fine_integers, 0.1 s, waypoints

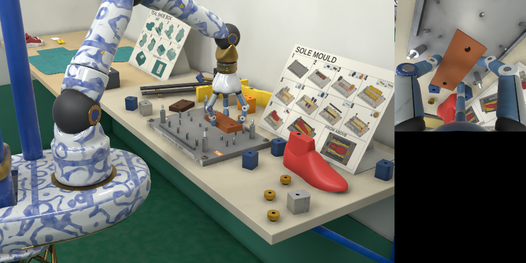R 509 185 916, 0 0 -100, 97 24 0, 70, tips 0 -46 147, 35 22 147, -35 22 147. Base. Camera 3 -1143 1487, 27 88 -40, 95 -30 -1
50901,18488,91572,19364,24720,75,7005,0,-4611,14678,3480,2247,14677,-3507,2225,14661,0,0,0

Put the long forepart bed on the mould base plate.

50185,20582,91589,18974,24993,117,6786,0,-4305,14624,3493,2020,14628,-3469,2002,14612,-1,2,0
